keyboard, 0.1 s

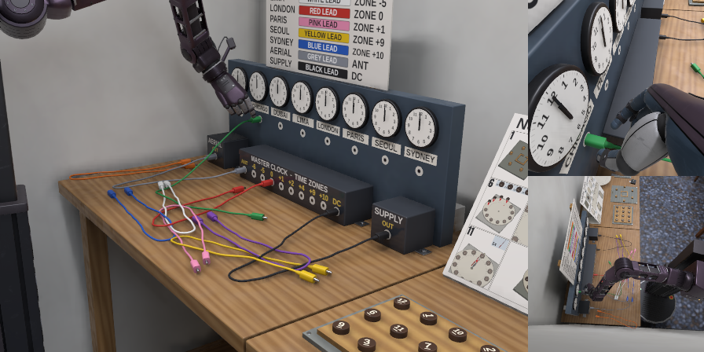R -39 329 1560, 38 75 54, 48 34 -81, 16, tips 12 19 104, 13 60 106, 6 36 56, -8 35 50, -18 34 46. Base. Camera 492, 0 31 95, 100 0 0

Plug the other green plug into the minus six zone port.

> a10 s21 k1 e4 l1 middle -1 -1 1 ring 0 1 0
